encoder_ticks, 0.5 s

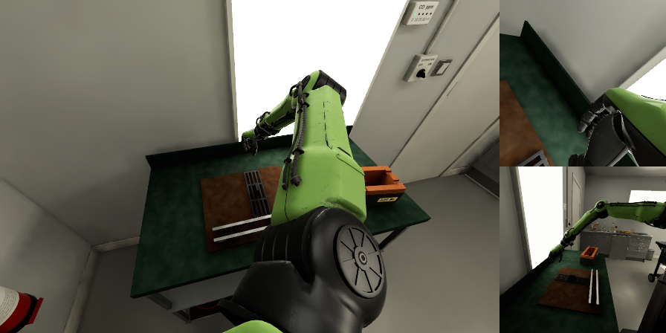R joints -58 105 66 9 122, 428 -666 158, 1 -4 -100, 93 -36 2, 34, tips 15 22 124, 21 71 126, 4 71 126, -12 72 122. Torso joints 816. Base. Head -60 45. Camera 91 -71 734, 35 -62 -70, -87 -49 0
1386,3246,2797,2154,3432,34,15,22,124,21,71,126,4,71,126,-12,72,122,816,0,0,2048,1361,2557

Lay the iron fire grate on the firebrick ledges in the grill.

1404,3228,2773,2305,3248,24,16,26,124,21,67,126,4,68,124,-12,69,122,816,0,0,2048,1361,2557
